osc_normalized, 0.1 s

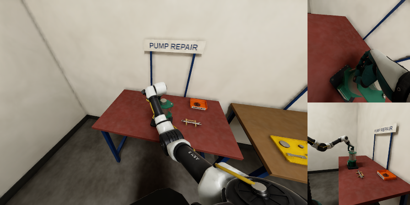R 667 -285 216, 0 1 -100, 97 -22 0, 10, tips 18 30 106, 18 65 108, 7 44 74, -10 41 66, -21 39 59. Base. Camera 75 -35 733, 73 -30 -62, -38 -92 0

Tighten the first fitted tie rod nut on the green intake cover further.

[0.014, 0.002, 0.001, -0.002, 0.002, 0.000, 0.81, 0.000, 0.000, 0.000, 0.000, 0.000, 0.000, 0.000, 0.000, 0.000, 0.000, 0.000, 0.000, 0.000, 0.000, 0.000, 0.000, 0.000, 0.000]
